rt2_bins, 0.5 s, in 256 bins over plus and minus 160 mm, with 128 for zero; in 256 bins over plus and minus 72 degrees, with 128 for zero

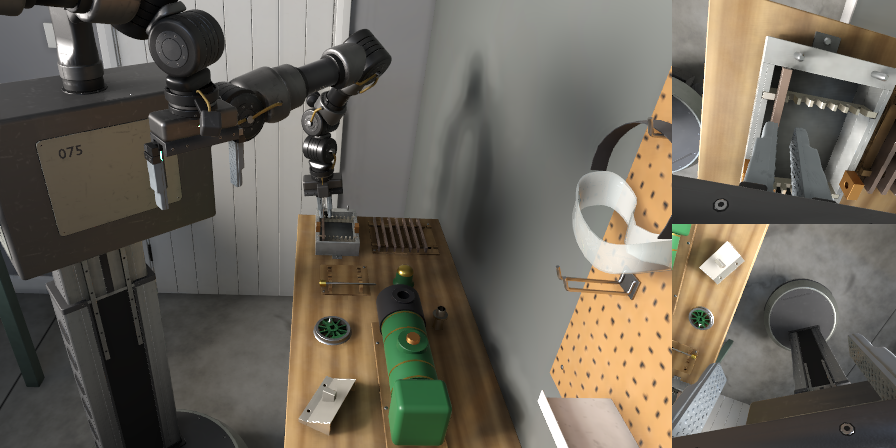R 311 60 494, 0 0 -100, 0 -100 0, 110. L -57 632 67, 8 10 -99, 62 77 12, 13. Base. Camera 944 -251 875, -62 57 -53, 65 76 6

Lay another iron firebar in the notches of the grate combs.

0 128 128 128 128 128 128 0 181 200 129 125 130 128 224 128 128 128
